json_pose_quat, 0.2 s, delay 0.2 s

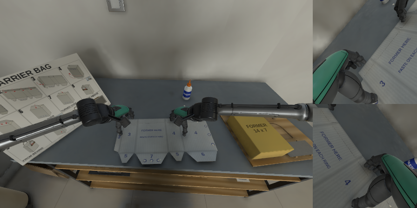R 499 -104 19, -5 2 -100, 89 45 -4, 84, tips 15 -3 124, 21 96 125, 4 96 125, -13 97 121, -27 96 107. L 487 137 46, 1 -2 -100, -94 34 -2, 80, tips 15 0 124, 22 -94 125, 4 -95 125, -12 -95 121, -27 -96 107. Base. Head 0 34. Camera 168 0 493, 71 0 -70, 0 -100 0
{"right": {"position": [0.499, -0.104, 0.019], "rotation": [0.027, -0.524, -0.851, 0.007], "gripper": 0.084, "thumb": [0.015, -0.003, 0.124], "index": [0.021, 0.096, 0.125], "middle": [0.004, 0.096, 0.125], "ring": [-0.013, 0.097, 0.121], "little": [-0.027, 0.096, 0.107]}, "left": {"position": [0.487, 0.137, 0.046], "rotation": [0.000, 0.572, -0.820, 0.012], "gripper": 0.080, "thumb": [0.015, 0.000, 0.124], "index": [0.022, -0.094, 0.125], "middle": [0.004, -0.095, 0.125], "ring": [-0.012, -0.095, 0.121], "little": [-0.027, -0.096, 0.107]}, "base": [0.000, 0.000, 0.000], "head": [-0.002, 0.593]}

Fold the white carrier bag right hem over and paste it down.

{"right": {"position": [0.498, -0.105, 0.045], "rotation": [0.035, -0.524, -0.851, 0.016], "gripper": 0.085, "thumb": [0.015, -0.003, 0.125], "index": [0.021, 0.095, 0.125], "middle": [0.004, 0.098, 0.126], "ring": [-0.013, 0.096, 0.121], "little": [-0.028, 0.097, 0.106]}, "left": {"position": [0.488, 0.137, 0.046], "rotation": [0.001, 0.572, -0.820, 0.012], "index": [0.021, -0.095, 0.125], "little": [-0.027, -0.096, 0.106]}}
